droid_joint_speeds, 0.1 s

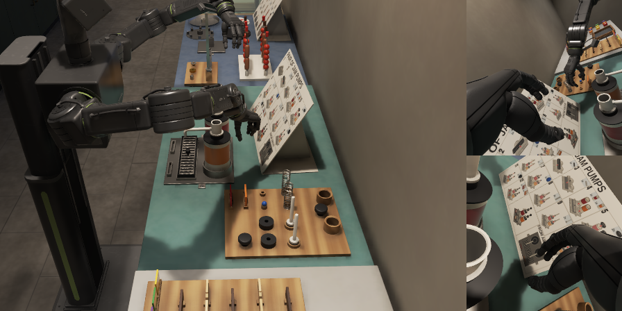R joints 113 26 -119 105 81 -36 41, 519 4 159, 0 0 -100, 70 72 0, 32, tips 13 17 105, 20 61 106, 5 62 105, -9 34 55, -18 33 50. L joints 83 75 -59 93 133 -75 -34, 477 297 335, 0 -39 -92, -51 79 -34, 54, tips 13 -6 105, 20 -73 105, 6 -73 105, -8 -34 55, -18 -33 50. Torso joints 681. Base. Camera 475 -1217 957, 0 81 -58, 100 -1 -1

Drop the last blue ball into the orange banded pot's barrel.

[-0.13, 0.39, -0.22, -0.07, -0.15, 0.14, -0.10, 0.60, 0.000, 0.000, 0.000, 0.000, 0.000, 0.000, 0.000, 0.000, 0.000, 0.000, 0.000, 0.000, 0.000, 0.000, 0.000, -0.02, 0.01, 0.00, 0.01, 0.01, 0.02, -0.02, 0.33, 0.000, 0.000, 0.000, 0.000, 0.000, 0.000, 0.000, 0.000, 0.000, 0.000, 0.000, 0.000, 0.000, 0.000, 0.000, 0.007, 0.000, 0.000, 0.00]
